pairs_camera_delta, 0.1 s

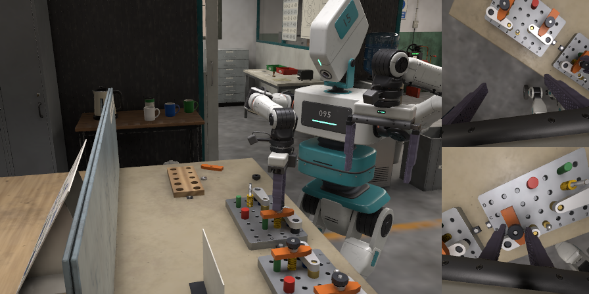R 172 167 1194, 0 95 30, 33 -28 90, 43. L 380 59 972, 0 95 30, -81 -17 56, 128. Base. Camera 1476, 0 -95 -30

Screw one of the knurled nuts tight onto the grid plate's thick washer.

R: position x=+0 y=+0 z=+0 rotation rx=-0.1 ry=-26.7 rz=-8.4 | base forward=+0 left=+0 turn_left=+0.0
